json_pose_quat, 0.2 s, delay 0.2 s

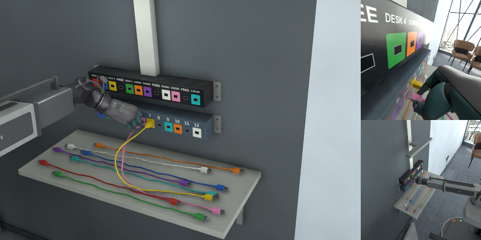R 782 -20 150, 50 -4 -87, 6 -99 8, 0, tips 15 34 121, 16 58 122, 7 33 70, -7 29 63, -17 31 56. Base. Camera -254 -810 820, 76 45 -46, 49 -87 -5
{"arm": {"position": [0.782, -0.020, 0.150], "rotation": [0.033, 0.965, 0.039, 0.256], "gripper": 0.000, "thumb": [0.015, 0.034, 0.121], "index": [0.016, 0.058, 0.122], "middle": [0.007, 0.033, 0.070], "ring": [-0.007, 0.029, 0.063], "little": [-0.017, 0.031, 0.056]}, "base": [0.000, 0.000, 0.000]}

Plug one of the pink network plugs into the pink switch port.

{"arm": {"position": [0.777, -0.019, 0.150], "rotation": [0.033, 0.965, 0.040, 0.257], "thumb": [0.022, 0.069, 0.101], "index": [0.023, 0.024, 0.105], "middle": [0.007, 0.033, 0.069], "ring": [-0.008, 0.029, 0.062], "little": [-0.016, 0.031, 0.057]}}
